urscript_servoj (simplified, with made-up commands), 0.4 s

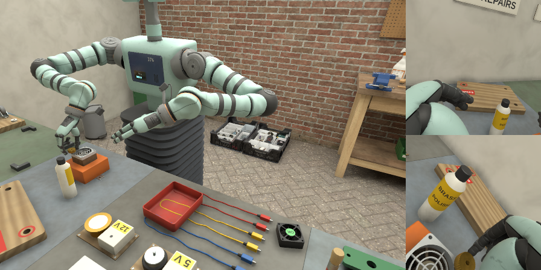R joints 79 35 -77 108 73 -102 124, 479 -17 102, -1 0 -100, 100 -1 -1, 17, tips 13 19 105, 12 60 105, 6 36 61. L joints 11 74 -5 124 103 -45 63, 435 228 219, 0 -82 -58, -100 -1 0, 81, tips 13 10 103, 18 -89 104, 3 -89 105. Torso joints 284. Base. Camera 889 740 544, -78 -44 -45, -50 86 3
right: servoj([1.3806, 0.6157, -1.3495, 1.8798, 1.2821, -1.7779, 2.1626])
right: rq_move(201)
right: set_thumb([0.013, 0.019, 0.105])
right: set_index([0.012, 0.060, 0.105])
right: set_middle([0.006, 0.036, 0.061])
left: servoj([0.1943, 1.2895, -0.0810, 2.1572, 1.7940, -0.7806, 1.0997])
left: rq_move(0)
left: set_thumb([0.013, 0.010, 0.103])
left: set_index([0.018, -0.089, 0.104])
left: set_middle([0.003, -0.089, 0.105])
set_torso([0.284])
set_base([0.000, 0.000, 0.0000])

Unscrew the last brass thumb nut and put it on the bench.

right: servoj([1.5006, 0.4620, -1.4351, 1.7156, 1.6446, -2.1676, 2.8567])
right: rq_move(255)
right: set_thumb([0.013, 0.026, 0.104])
right: set_index([0.013, 0.053, 0.104])
right: set_middle([0.006, 0.036, 0.062])
left: servoj([0.1987, 1.2902, -0.0850, 2.1594, 1.7886, -0.7807, 1.1070])
